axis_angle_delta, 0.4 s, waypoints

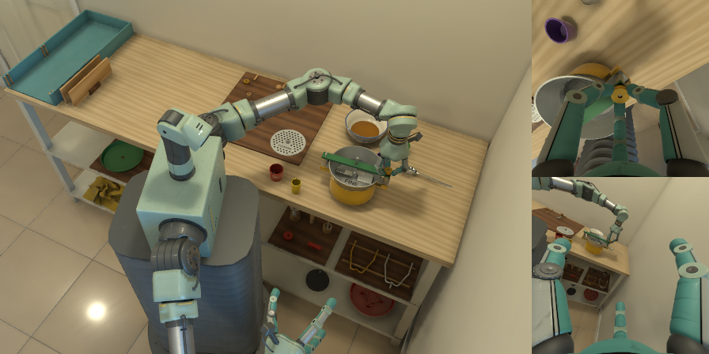R 380 -344 397, 37 92 -10, 93 -37 -4, 142, tips 0 -82 147, 71 41 147, -71 41 147. L 614 279 156, 0 0 -100, 89 -46 0, 20, tips 0 18 146, 16 -9 146, -15 -10 146. Base. Camera 358 -790 1421, -9 62 -78, 99 12 -2

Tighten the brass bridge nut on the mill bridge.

right position: 0.0 0.0 0.0
left position: 0.0 -0.1 0.1; rotation: 0.00 0.00 -1.00 59.1; gripper: 0.5; thumb: 0.0 -1.2 -0.6; index: -1.6 1.1 -1.0; middle: 1.6 0.9 -0.9
base: 0.0 0.0 0.0
